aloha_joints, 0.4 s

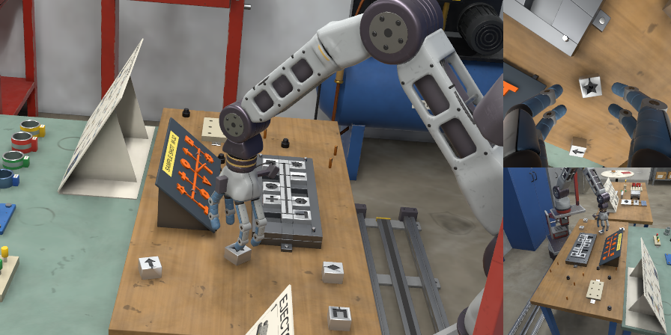R joints -19 37 101 0 42 -158, 825 182 65, 0 0 -100, -100 5 0, 72, tips 18 -44 146, 18 45 147, -18 42 147, -18 -42 147. Torso joints 396. Base. Camera -302 1106 967, 68 -57 -46, -61 -79 8
[-0.325, 0.646, 1.765, 0.004, 0.730, -2.766, 0.57, 0.018, -0.044, 0.146, 0.018, 0.045, 0.147, -0.018, 0.042, 0.147, -0.018, -0.042, 0.147, 0.396, 0.000, 0.000, 0.000]

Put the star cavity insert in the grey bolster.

[-0.350, 0.653, 1.778, 0.003, 0.709, -2.787, 0.56, 0.018, -0.043, 0.146, 0.018, 0.043, 0.147, -0.018, 0.043, 0.147, -0.018, -0.042, 0.147, 0.396, 0.000, 0.000, 0.000]
